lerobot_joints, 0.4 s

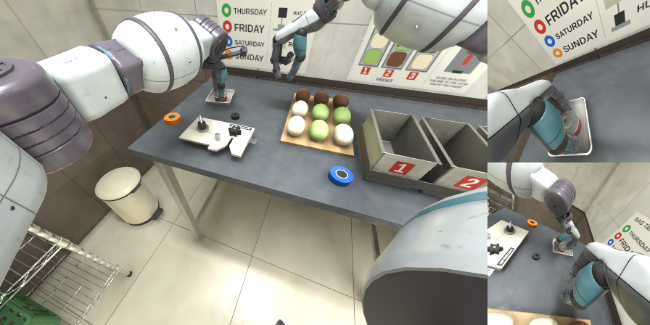R joints -13 94 65 107 97 -67 0, 670 -506 1002, -1 0 -100, 94 35 0, 7, tips 21 39 153, 24 78 155, 9 54 93. L joints 129 -12 -91 53 67 -62 46, 882 -372 885, 1 0 -100, -91 42 -1, 56, tips 21 -19 153, 30 -96 155, 6 -96 154. Torso joints 278. Base. Camera 244 -46 1227, 56 -39 -73, -57 -82 0
{"right_j1.pos": -13.3, "right_j2.pos": 93.8, "right_j3.pos": 64.8, "right_j4.pos": 106.8, "right_j5.pos": 97.0, "right_j6.pos": -67.0, "right_j7.pos": 0.5, "right_grip.pos": 6, "right_thumb_x.pos": 21.2, "right_thumb_y.pos": 38.6, "right_thumb_z.pos": 153.1, "right_index_x.pos": 23.6, "right_index_y.pos": 78.0, "right_index_z.pos": 154.8, "right_middle_x.pos": 8.6, "right_middle_y.pos": 54.2, "right_middle_z.pos": 93.3, "left_j1.pos": 128.6, "left_j2.pos": -11.8, "left_j3.pos": -91.3, "left_j4.pos": 52.5, "left_j5.pos": 67.0, "left_j6.pos": -61.9, "left_j7.pos": 45.8, "left_grip.pos": 47, "left_thumb_x.pos": 21.4, "left_thumb_y.pos": -19.2, "left_thumb_z.pos": 153.3, "left_index_x.pos": 30.2, "left_index_y.pos": -95.8, "left_index_z.pos": 154.6, "left_middle_x.pos": 5.7, "left_middle_y.pos": -95.7, "left_middle_z.pos": 154.3, "t1.pos": 278.3, "forward.pos": 0.0, "left.pos": 0.0, "turn_left.pos": 0.0}

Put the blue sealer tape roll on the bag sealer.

{"right_j1.pos": -13.3, "right_j2.pos": 93.8, "right_j3.pos": 64.8, "right_j4.pos": 106.9, "right_j5.pos": 97.0, "right_j6.pos": -67.1, "right_j7.pos": 0.5, "right_grip.pos": 6, "right_thumb_x.pos": 21.4, "right_thumb_y.pos": 38.6, "right_thumb_z.pos": 153.6, "right_index_x.pos": 23.7, "right_index_y.pos": 77.3, "right_index_z.pos": 154.2, "right_middle_x.pos": 8.5, "right_middle_y.pos": 54.4, "right_middle_z.pos": 93.8, "left_j1.pos": 129.9, "left_j2.pos": -11.8, "left_j3.pos": -89.9, "left_j4.pos": 52.3, "left_j5.pos": 67.6, "left_j6.pos": -63.4, "left_j7.pos": 44.9, "left_grip.pos": 47, "left_thumb_x.pos": 21.5, "left_thumb_y.pos": -18.7, "left_thumb_z.pos": 153.3, "left_index_x.pos": 30.2, "left_index_y.pos": -95.2, "left_index_z.pos": 154.4, "left_middle_x.pos": 5.7, "left_middle_y.pos": -95.9, "left_middle_z.pos": 154.3, "t1.pos": 278.3, "forward.pos": 0.0, "left.pos": -0.1, "turn_left.pos": 0.0}
